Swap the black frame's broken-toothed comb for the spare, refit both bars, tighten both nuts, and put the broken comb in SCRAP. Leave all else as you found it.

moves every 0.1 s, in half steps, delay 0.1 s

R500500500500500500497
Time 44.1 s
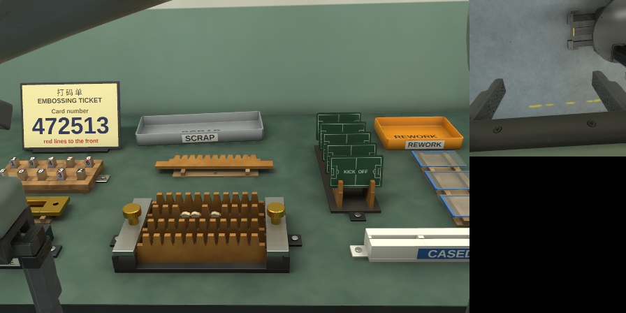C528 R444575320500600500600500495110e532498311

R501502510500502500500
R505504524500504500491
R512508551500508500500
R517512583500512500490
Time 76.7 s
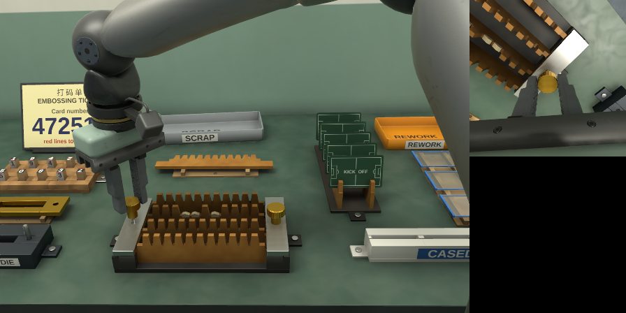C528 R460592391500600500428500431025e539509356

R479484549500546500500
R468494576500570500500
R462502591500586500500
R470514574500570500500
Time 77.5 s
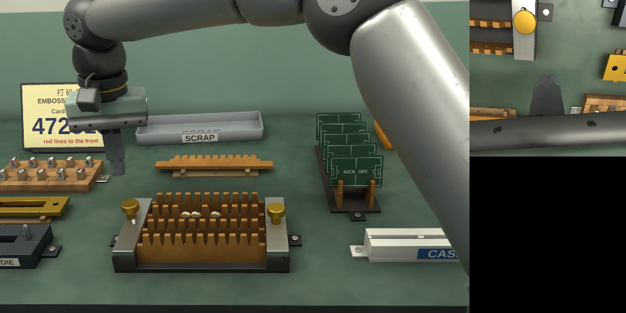C528 R452591411500600500401500489000e528520363

R503498492500512500510
R508498481500526500521
R514496464500546500500
R520494449500566500516
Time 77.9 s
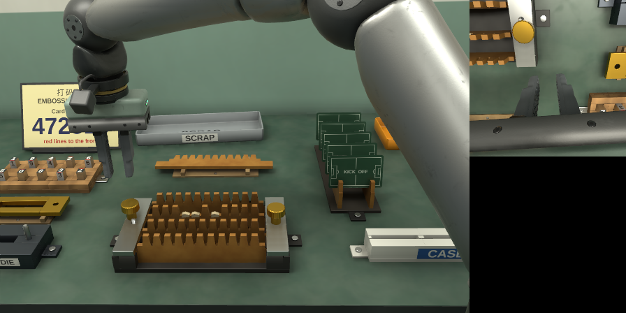C528 R453591408500600500400500503021e528518361

R524492443500576500500
R522494445500574500505
R518496460500556500500
R509496475498534500500
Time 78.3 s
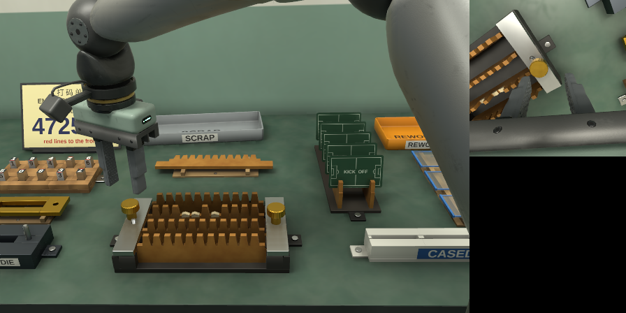C528 R458589396500600501416499554042e532510351

R505500489498516500500
R502500496
hold
hold
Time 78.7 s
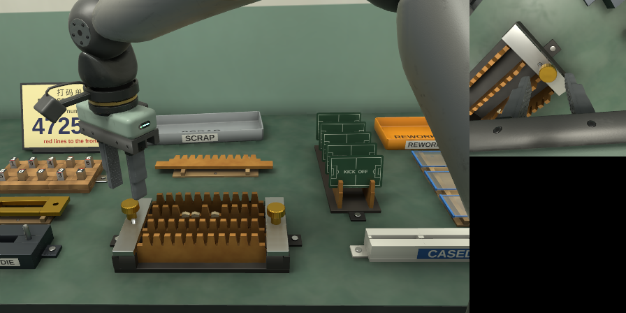C528 R459589394499600500422500563042e534507348

R500516502
R500530502
R500536500
R500530500
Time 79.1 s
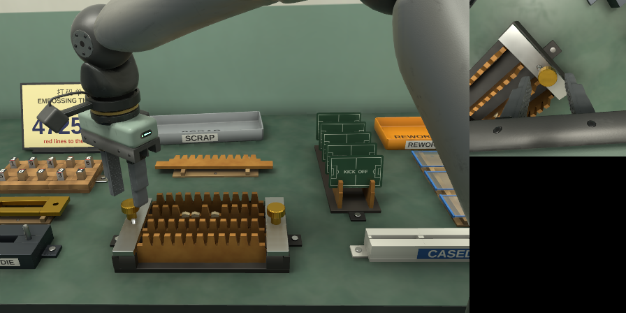C528 R459593394500600500422500563042e533508349

R500518500
R500506500
hold
R498500500500500500460
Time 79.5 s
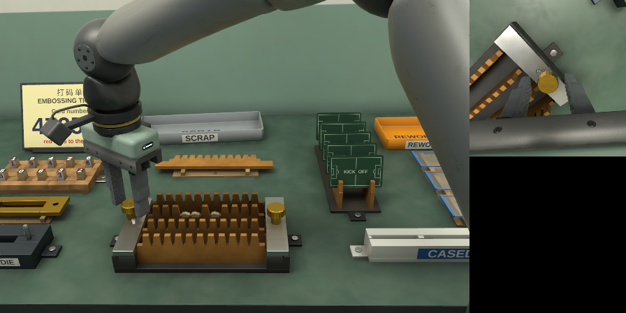C528 R459597394500600500422500563042e532509350

R500500500500500498460
R500500500500500498460
hold
hold
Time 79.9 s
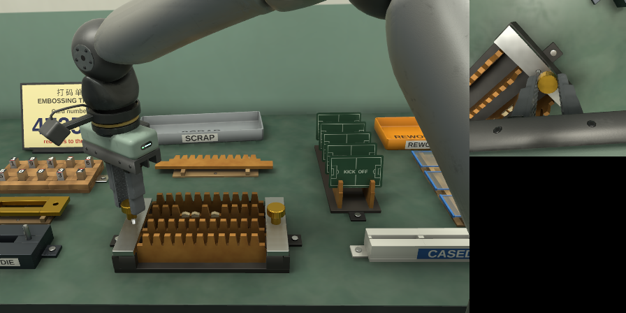C528 R458597394500600500422501563025e532509350

hold
R500482500
R500466500500498500500
R497458508500492502500
R489462525500480500500
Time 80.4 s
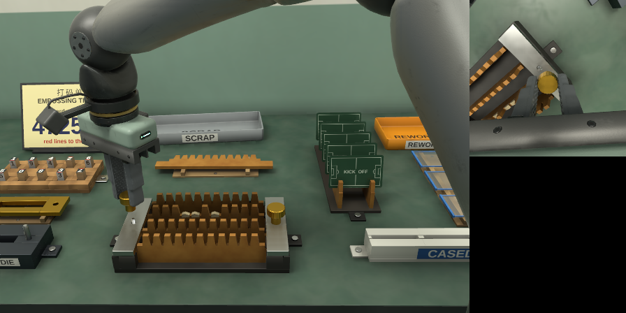C528 R458592394500600500421500561025e533508350

R478480557500456500500
R467504582500434500500
R465528586500430500500
R470546572500440500500
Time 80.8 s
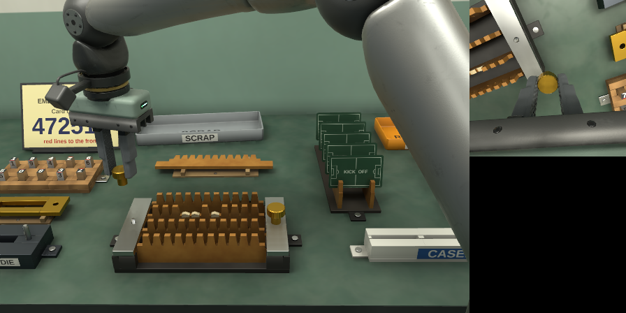C528 R453589408501600499404501528025e529515358

R481564544500464502500
R492572519502486502500
R498554502502496500500
R500532500
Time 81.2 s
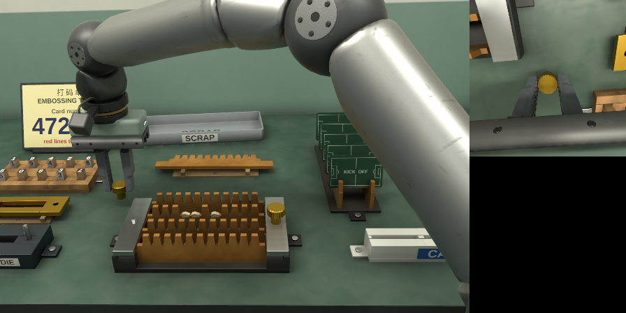C528 R450603416500600500400500505025e524526367

R500514500
R500504500500500502515
hold
R500500500500500500500
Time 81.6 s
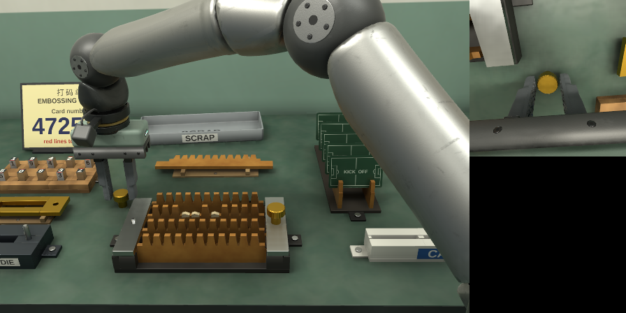C528 R450606416500600500400500505040e524527368

R500500498
hold
hold
hold
R500484500
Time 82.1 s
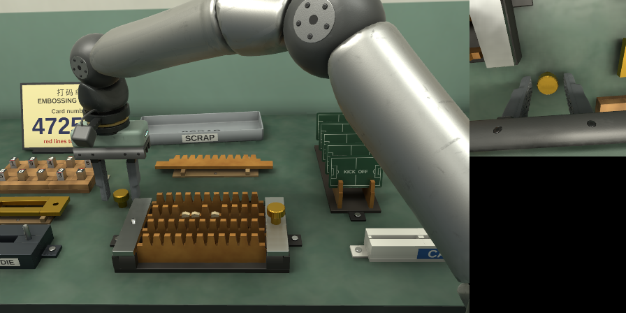C528 R450606416500600500400500505040e524527368

R502466498
R504446485
R513438468
R525454437
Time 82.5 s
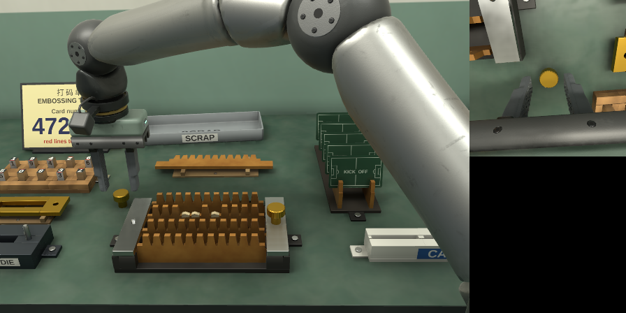C528 R450599415500600500400500505040e525525366

R538480409
R538496407
R533504422
R521526451
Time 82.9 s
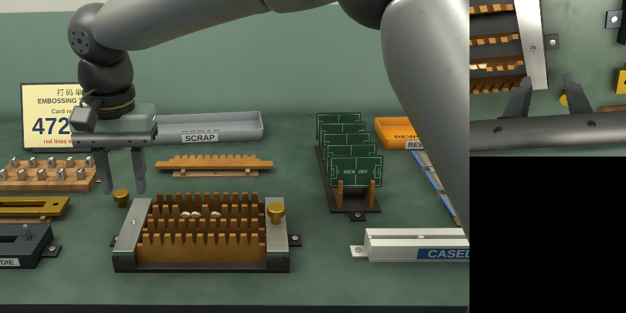C528 R457593398500600501400500505040e534511355

R510542479
R502544496
R500530498
R500516500
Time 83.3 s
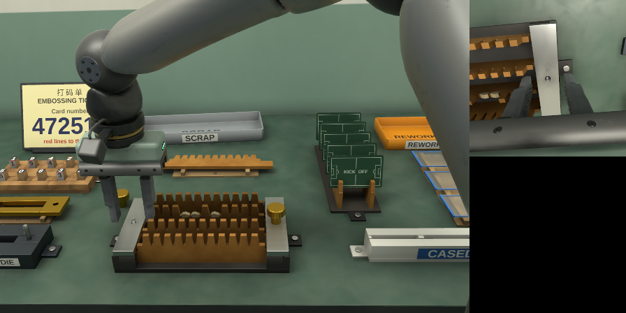C528 R460600391500600500400500505040e535509353

R500506500500500500460
hold
hold
hold
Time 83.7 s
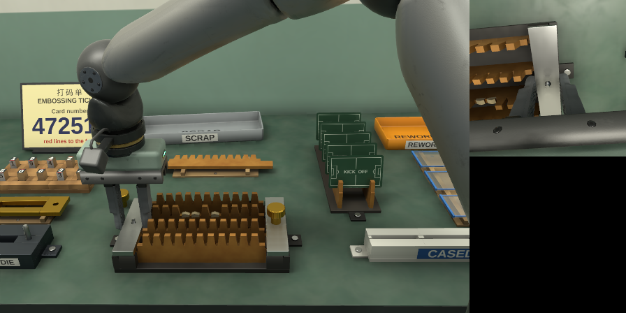C528 R460602391500600500400500505028e535510354

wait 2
R500484500
R500468500
R496456498
R485452494
